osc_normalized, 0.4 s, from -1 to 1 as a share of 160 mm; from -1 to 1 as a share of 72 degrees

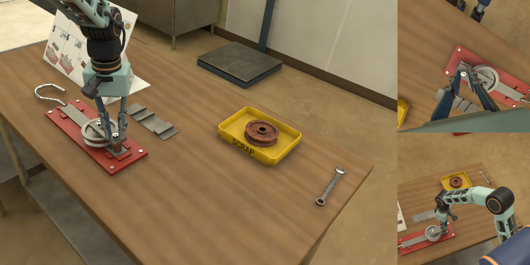R 466 192 86, -1 0 -100, -71 71 1, 22. Base. Camera 129 -385 619, 58 51 -63, 69 -72 6

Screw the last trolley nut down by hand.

[0.008, -0.002, 0.008, 0.005, -0.002, 0.695, 0.68, 0.000, 0.000, 0.000]
